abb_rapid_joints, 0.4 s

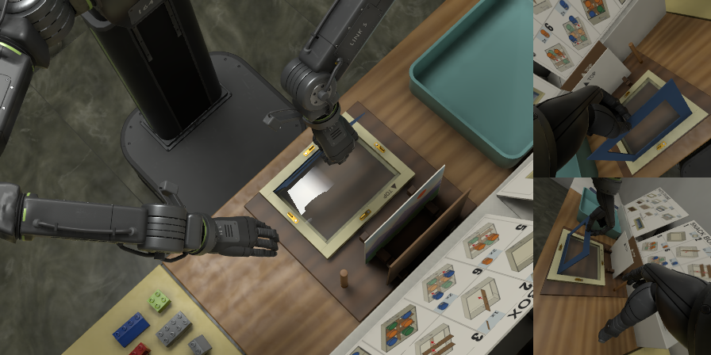R joints 102 62 -118 109 101 -36 -17, 498 -209 218, 0 0 -100, 57 82 0, 81, tips 13 -10 103, 18 89 104, 3 90 105, -11 90 102, -24 88 86. L joints 96 19 -117 105 67 -64 91, 464 15 161, -29 4 -96, -95 5 30, 0, tips 12 -33 104, 20 -45 105, 6 -44 104, -8 -35 49, -18 -34 45. Torso joints 767. Base. Camera 860 -317 1457, -31 16 -94, 68 73 -10
T_ROB_R: MoveAbsJ [101.6,62.4,-117.8,108.7,100.5,-35.5,-17.4], vmax, fine, tool0;
T_ROB_R: g_MoveTo 80.6;
T_ROB_R: Set_thumb [12.5,-10.4,103.3];
T_ROB_R: Set_index [17.7,89.0,104.3];
T_ROB_R: Set_middle [3.3,89.6,105.3];
T_ROB_R: Set_ring [-10.5,89.9,102.2];
T_ROB_R: Set_little [-23.6,87.9,85.8];
T_ROB_L: MoveAbsJ [96.3,18.9,-117.2,105.0,67.1,-64.0,90.9], vmax, fine, tool0;
T_ROB_L: g_MoveTo 0.0;
T_ROB_L: Set_thumb [12.4,-32.9,104.5];
T_ROB_L: Set_index [19.7,-44.7,104.8];
T_ROB_L: Set_middle [5.5,-43.6,103.5];
T_ROB_L: Set_ring [-8.3,-35.5,49.4];
T_ROB_L: Set_little [-18.2,-34.3,44.9];
Set_torso [767.2];
Set_base [0.0,0.0,0.0];

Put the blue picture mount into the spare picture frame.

T_ROB_L: MoveAbsJ [93.3,18.1,-118.0,99.3,65.9,-61.4,88.4], vmax, fine, tool0;
T_ROB_L: g_MoveTo 2.0;
T_ROB_L: Set_thumb [12.5,-31.5,104.6];
T_ROB_L: Set_index [19.9,-46.0,105.0];
T_ROB_L: Set_middle [5.4,-44.7,103.7];
T_ROB_L: Set_ring [-8.4,-35.5,49.2];
T_ROB_L: Set_little [-18.0,-34.3,44.8];
Set_base [0.1,0.0,0.0];
